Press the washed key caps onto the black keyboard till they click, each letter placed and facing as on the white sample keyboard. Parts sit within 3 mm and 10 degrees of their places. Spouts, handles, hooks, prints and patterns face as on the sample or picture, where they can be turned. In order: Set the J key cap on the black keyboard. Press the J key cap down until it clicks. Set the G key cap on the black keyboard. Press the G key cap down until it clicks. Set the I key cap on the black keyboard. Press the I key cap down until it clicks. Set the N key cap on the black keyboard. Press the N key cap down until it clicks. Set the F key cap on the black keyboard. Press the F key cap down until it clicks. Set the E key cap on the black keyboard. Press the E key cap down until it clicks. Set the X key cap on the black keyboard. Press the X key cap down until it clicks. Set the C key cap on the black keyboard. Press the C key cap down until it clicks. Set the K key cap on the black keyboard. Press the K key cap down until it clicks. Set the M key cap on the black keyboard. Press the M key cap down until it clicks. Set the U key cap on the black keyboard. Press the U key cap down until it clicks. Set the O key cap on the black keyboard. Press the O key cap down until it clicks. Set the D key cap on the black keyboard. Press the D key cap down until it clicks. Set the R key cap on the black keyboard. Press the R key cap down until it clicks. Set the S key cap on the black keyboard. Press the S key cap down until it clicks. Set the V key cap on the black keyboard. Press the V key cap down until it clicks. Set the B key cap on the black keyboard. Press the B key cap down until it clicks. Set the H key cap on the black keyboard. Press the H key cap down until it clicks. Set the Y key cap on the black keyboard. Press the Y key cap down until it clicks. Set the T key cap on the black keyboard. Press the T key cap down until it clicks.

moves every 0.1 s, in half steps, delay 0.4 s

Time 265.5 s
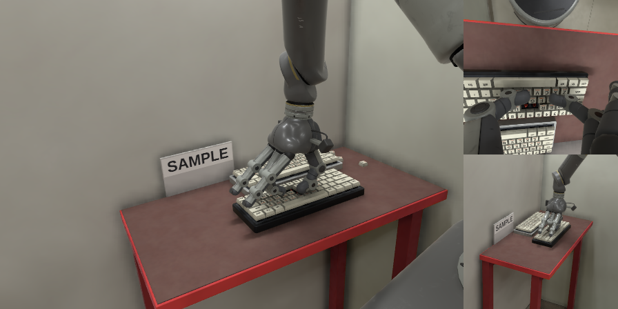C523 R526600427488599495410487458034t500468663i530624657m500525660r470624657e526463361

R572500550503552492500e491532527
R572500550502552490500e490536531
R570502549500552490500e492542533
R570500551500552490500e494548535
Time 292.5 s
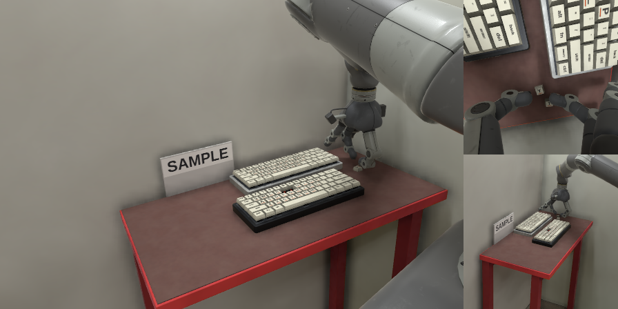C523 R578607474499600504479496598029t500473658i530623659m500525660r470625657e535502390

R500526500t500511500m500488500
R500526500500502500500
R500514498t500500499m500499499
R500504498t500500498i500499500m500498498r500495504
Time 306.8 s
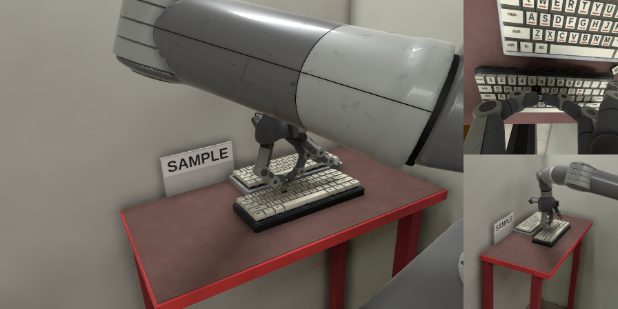C523 R525600438511599494588493546005t500485658i530622659m500513660r470622660e481507353

R542478502492478511500
R556478504489468516500
R558480506487462518500
R552480505485460518500
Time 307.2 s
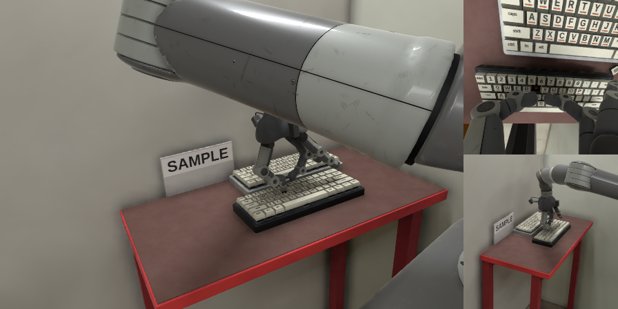C523 R525599438511599494588494547014t500480658i530623659m500518660r470622660e482506353

R546482504481458517500
R544484504479458516500e572484552
R544486504479458514500
R544486504479458512500
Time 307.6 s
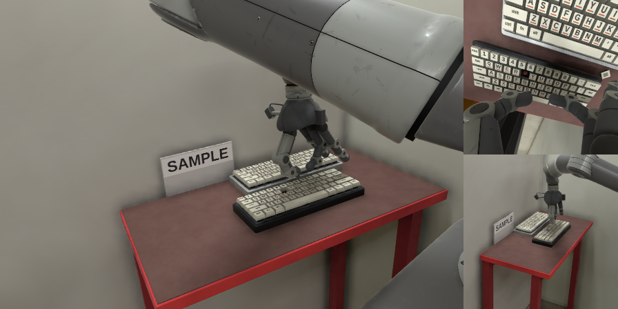C523 R536594438502599488575507566028t500473658i530623659m500525660r470622660e493496362

R544486506478458510500
R544486506476460508500
R542486504475460506500
R540486503475460504500
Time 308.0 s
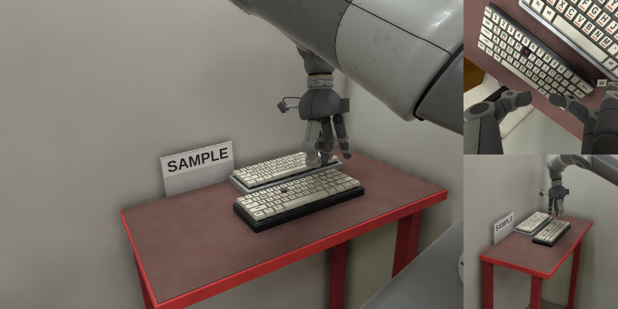C523 R546591439496596473548526584029t500473658i530623659m500525660r470622660e509491374

R536490503477462502500
R530494503482468501500
R522500502486478499500
R514504501492486501500
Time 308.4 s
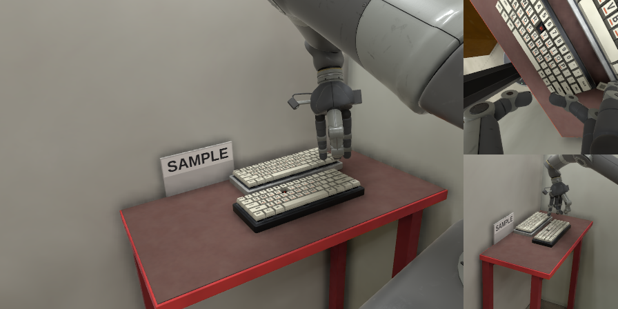C523 R555587440502589455518544588029t500473658i530623659m500525660r470622660e523493382

R506506499496494499500
R500504498
R498502500500500500500
hold
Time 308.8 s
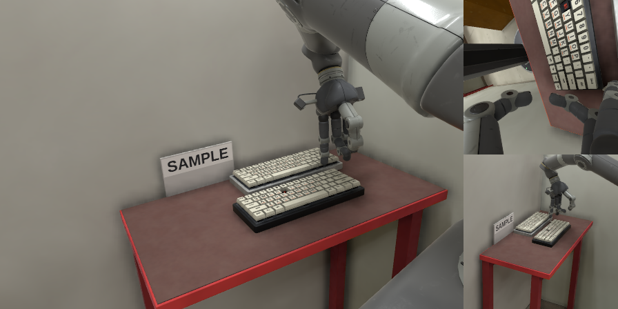C523 R562586440513582445497556583029t500473658i530623659m500525660r470622660e530498387

hold
hold
R500510500
R500518500
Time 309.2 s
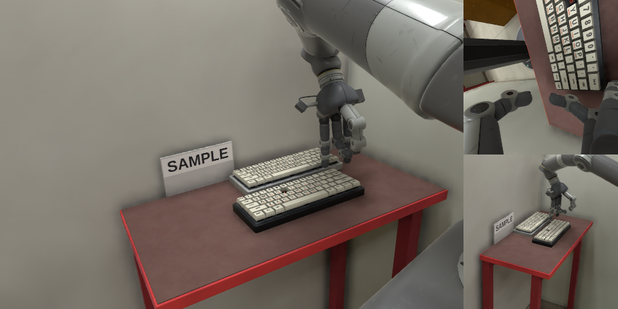C523 R563587440514581444494557582029t500473658i530623659m500525660r470622660e530499388

R498522502e493518505
R498520502
R500518500
R502514500
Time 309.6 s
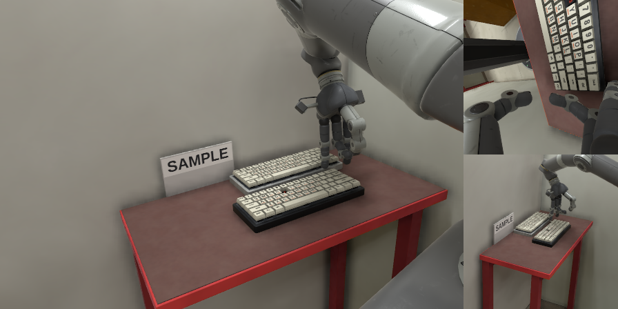C523 R563588440514581444494557582029t500473658i530623659m500525660r470622660e530500388

R504508501
R506504503
R513502506
R519500508
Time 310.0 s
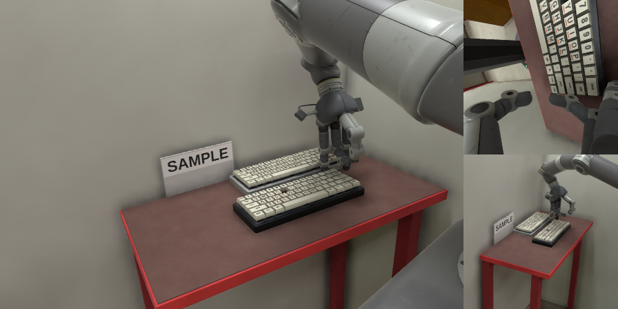C523 R563592440514581444494557582029t500473658i530623659m500525660r470622660e529503389

R523500510
R523500510500498500500
R523500508500492500500
R521500506502484500500
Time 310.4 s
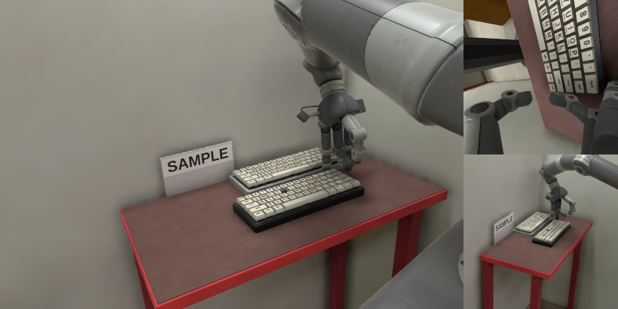C523 R565593441514581444494557582029t500473658i530623659m500525660r470622660e530504390

R521500506502482500500
R521500508502482500500
R523502508502482500500
R523502508502482500500
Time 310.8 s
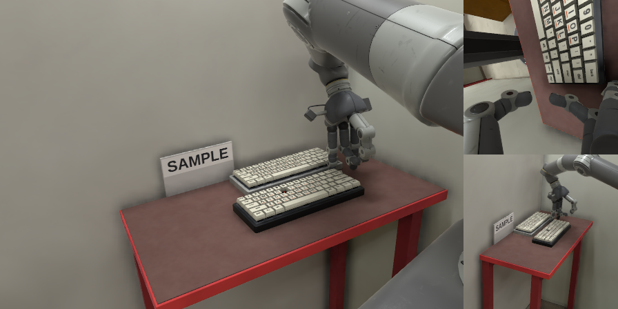C523 R570593443516581444491557581029t500473658i530623659m500525660r470622660e534506391

R521500508502482498500
R521500510502482498500
R521502510502482500500
R521502510502482500500
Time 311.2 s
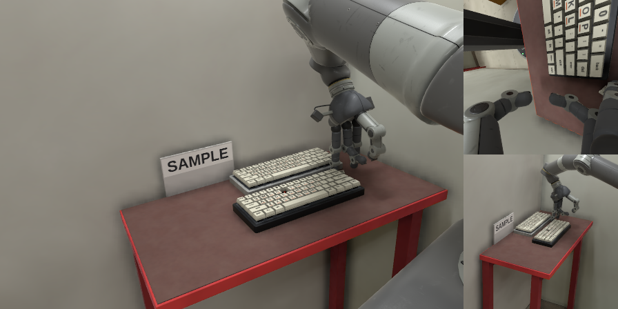C523 R575594445523582448479556580029t500473658i530623659m500525660r470622660e534505391

R519500509502484500500
R513500508502486500500
R511500506500490500500
R506500503500494500500
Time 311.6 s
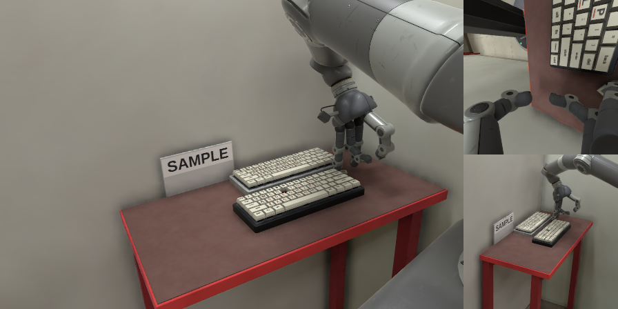C523 R580594447530583453468555577029t500473658i530623659m500525660r470622660e533503391

R504500501
hold
hold
hold
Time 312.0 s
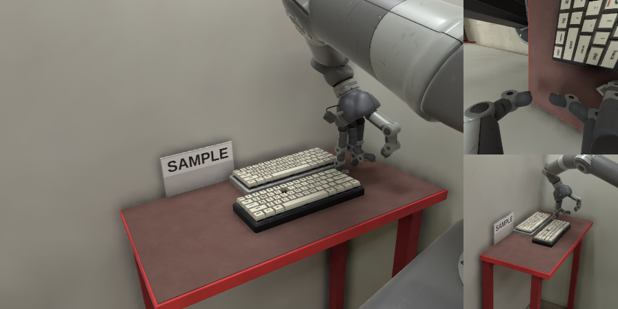C523 R583594449534583456461555574029t500473658i530623659m500525660r470622660e533502390

R497500493
R496500489
R499498494500498500500
R506500501500494500500
R515500507500490500500e496504499
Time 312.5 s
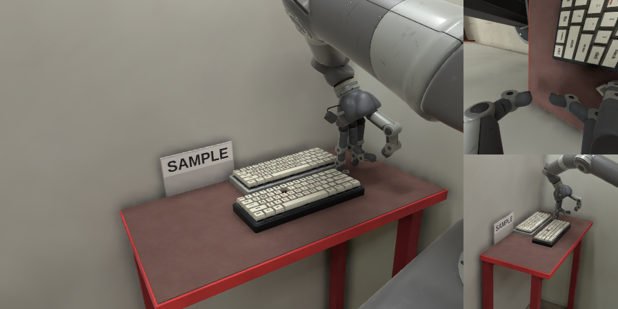C523 R583594449534583457461555574029t500473658i530623659m500525660r470622660e533502390

R523500510500486500500
R526500513500484498500
R528500513500484500500
R528500513500482500500
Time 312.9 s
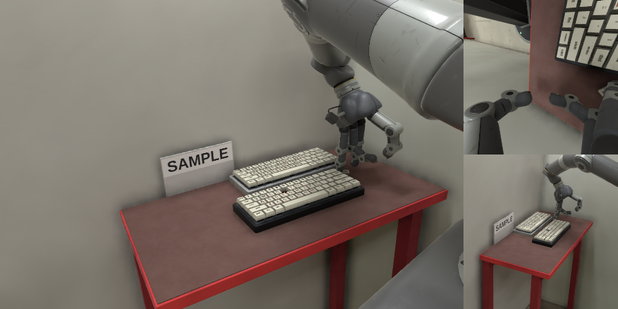C523 R584594448535584458458554573029t500473658i530623659m500525660r470622660e532501389

R528498513500482500500
R524498511500484500500
R521500510502486500500
R513500508502490498500
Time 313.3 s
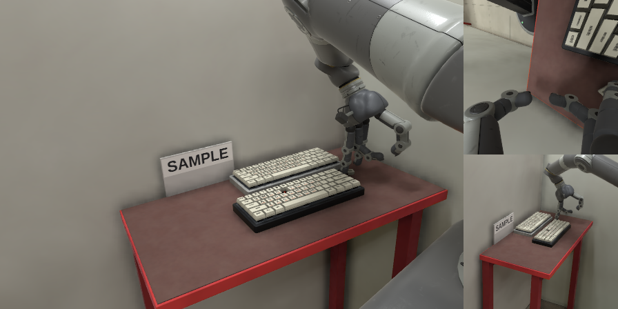C523 R590594451540583462450555567029t500473658i530623659m500525660r470622660e533501390

R507500505
R504500501500498500500
hold
hold
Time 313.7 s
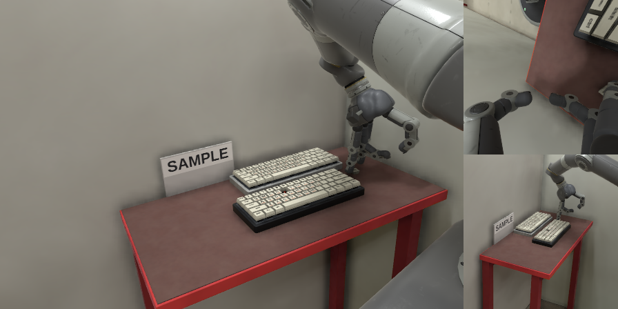C523 R595594454544584467442554561029t500473658i530623659m500525660r470622660e534500389

hold
R494500509
R491500517
R496500511
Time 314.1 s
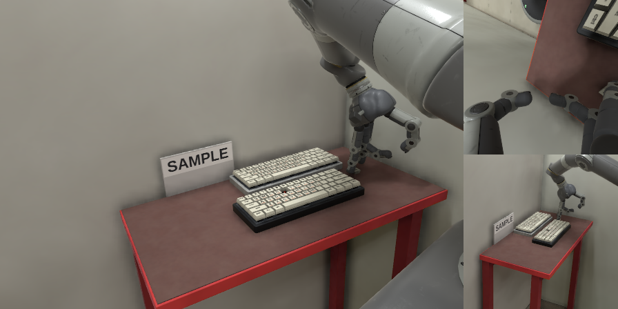C523 R596594454545583468442554560029t500473658i530623659m500525660r470622660e534500389

R506500503500502500500
R516500499
R523500498500502500500
R523500496500504500500
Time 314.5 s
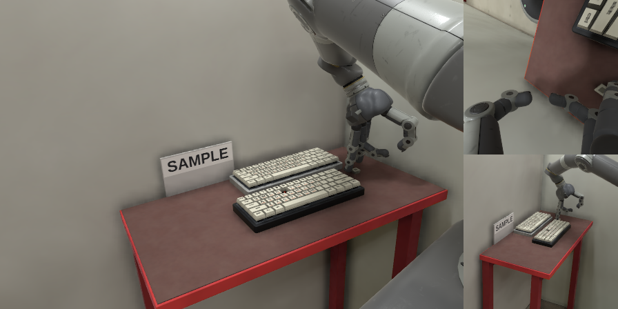C523 R595594456545583468442554560029t500473658i530623659m500525660r470622660e535501390

R519500497500504500500
R513500498
R508500499
hold
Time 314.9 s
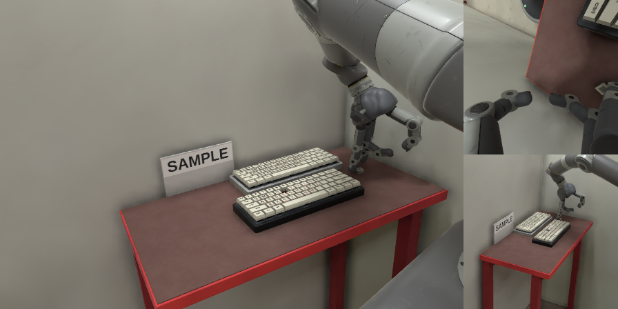C523 R598594456544583467443555561029t500473658i530623659m500525660r470622660e537502391

hold
hold
R498492498
R496486499
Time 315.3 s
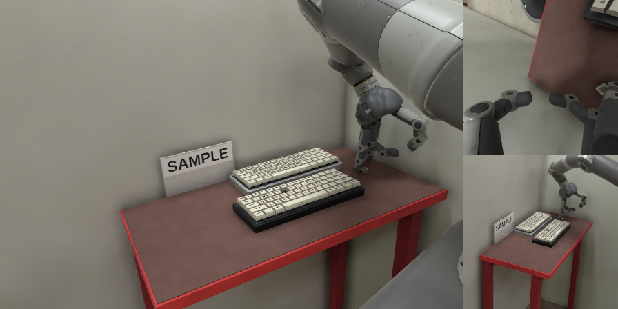C523 R601594456544583467444554562029t500473658i530623659m500525660r470622660e539502392

R496490501504502501500
R493498503508504501500
R491502506516508503500
R486502510524510502500
R484504511526512503500
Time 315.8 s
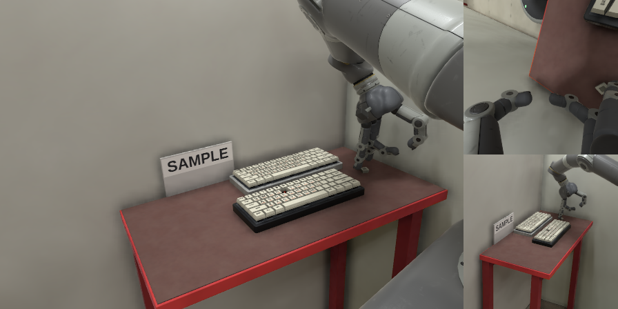C523 R601593456544583467444554562029t500473658i530623659m500525660r470622660e539501391

R484504511528512501500
R484504511529514499500
R482502511531514499500e465476479
R482504511531514498500e463480479
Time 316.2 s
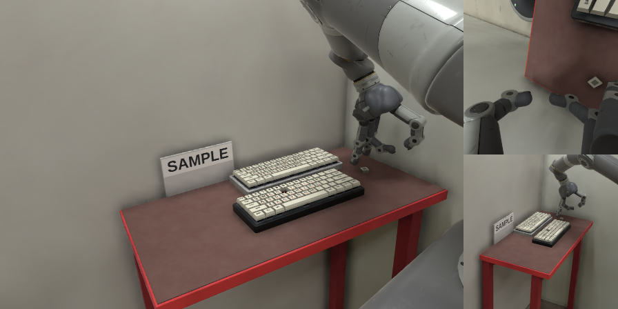C523 R599593457541588474446546571029t500473658i530623659m500525660r470622660e537497389

R484504511529516495500e465484479
R482506511527516495500e463492481
R482506511528518493500
R479508513528518491500
